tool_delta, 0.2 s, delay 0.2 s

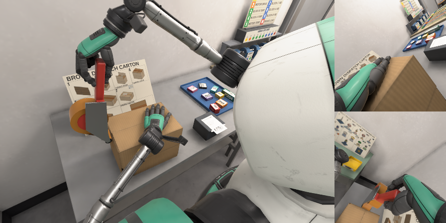R -174 263 412, -7 100 -2, -91 -7 -41, 16, tips 15 28 125, 23 59 125, 5 60 124, -10 43 56, -22 41 51. L 0 554 505, 1 91 42, -4 42 -91, 30, tips 56 -104 74, 26 -143 97, 5 -154 102, -18 -146 97, -40 -123 85. Base. Camera 692, 5 66 75, 100 -7 0

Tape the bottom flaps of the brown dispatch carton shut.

R494444490477502500485t504536484i498485495m500486494r500500500l500500500 L498504508496499499485t498500502i498507508m500505505r500501501l500500500 B500500500
